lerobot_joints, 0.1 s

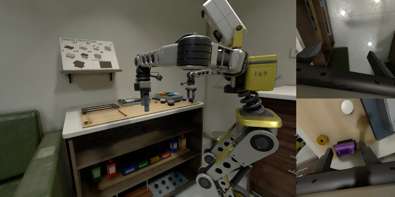R joints 70 80 -79 122 -98 84 -4, 344 -331 846, 0 0 -100, 73 -69 0, 63. L joints 100 74 -97 107 -86 92 -107, 403 364 926, 0 0 -100, -65 76 0, 110. Torso joints 356. Base. Camera 68 889 1075, 51 -84 -18, -86 -51 -4
{"right_j1.pos": 69.7, "right_j2.pos": 79.5, "right_j3.pos": -79.4, "right_j4.pos": 122.1, "right_j5.pos": -97.9, "right_j6.pos": 84.0, "right_j7.pos": -3.9, "right_grip.pos": 57, "left_j1.pos": 100.4, "left_j2.pos": 73.9, "left_j3.pos": -97.4, "left_j4.pos": 106.8, "left_j5.pos": -86.5, "left_j6.pos": 91.8, "left_j7.pos": -106.7, "left_grip.pos": 100, "t1.pos": 355.6, "forward.pos": 0.0, "left.pos": 0.0, "turn_left.pos": 0.0}

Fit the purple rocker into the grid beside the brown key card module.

{"right_j1.pos": 69.7, "right_j2.pos": 79.5, "right_j3.pos": -79.4, "right_j4.pos": 122.1, "right_j5.pos": -97.9, "right_j6.pos": 84.0, "right_j7.pos": -3.9, "right_grip.pos": 21, "left_j1.pos": 100.4, "left_j2.pos": 73.9, "left_j3.pos": -97.4, "left_j4.pos": 106.8, "left_j5.pos": -86.5, "left_j6.pos": 91.8, "left_j7.pos": -106.7, "left_grip.pos": 100, "t1.pos": 355.6, "forward.pos": 0.0, "left.pos": 0.0, "turn_left.pos": 0.0}
